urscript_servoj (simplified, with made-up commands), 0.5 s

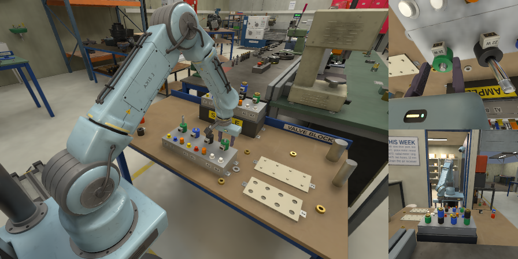R joints -1 44 -11 103 4 40 -31, 577 -61 102, 0 0 -100, -3 100 0, 46. Torso joints 515. Base. Camera -3 -343 572, 67 50 -55, 60 -80 0
servoj([-0.0136, 0.7744, -0.1902, 1.7914, 0.0681, 0.6917, -0.5369])
rq_move(90)
set_torso([0.515])
set_base([0.000, 0.000, 0.0000])

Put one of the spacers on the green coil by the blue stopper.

servoj([-0.1115, 0.8366, -0.2761, 1.5346, 0.0424, 0.9395, -0.4231])
rq_move(112)
set_torso([0.516])
